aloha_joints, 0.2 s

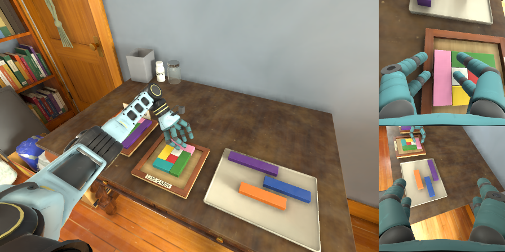R joints 59 61 -24 87 -70 89 -142, 535 -284 344, 32 73 -60, 94 -30 14, 112, tips 19 -66 131, 19 66 131, -19 66 131, -19 -66 131. L joints 55 30 -28 38 81 -101 0, 559 270 53, -12 -68 -73, -99 -1 17, 46, tips 19 31 131, 19 -31 131, -19 -29 131, -19 29 131. Torso joints 655. Base. Camera 129 36 582, 66 32 -67, 44 -90 0
[0.962, 0.519, -0.491, 0.667, 1.421, -1.761, 0.004, 0.41, 0.019, 0.031, 0.131, 0.019, -0.031, 0.131, -0.019, -0.029, 0.131, -0.019, 0.029, 0.131, 1.025, 1.056, -0.424, 1.526, -1.218, 1.545, -2.475, 1.00, 0.019, -0.066, 0.131, 0.019, 0.066, 0.131, -0.019, 0.066, 0.131, -0.019, -0.066, 0.131, 0.655, 0.000, 0.000, 0.000]

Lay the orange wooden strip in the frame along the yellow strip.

[0.958, 0.523, -0.488, 0.682, 1.424, -1.764, 0.015, 0.40, 0.019, 0.030, 0.131, 0.019, -0.030, 0.131, -0.019, -0.028, 0.131, -0.019, 0.028, 0.131, 1.025, 1.056, -0.424, 1.526, -1.218, 1.545, -2.475, 1.00, 0.019, -0.066, 0.131, 0.019, 0.066, 0.131, -0.019, 0.066, 0.131, -0.019, -0.066, 0.131, 0.655, 0.000, 0.000, 0.000]
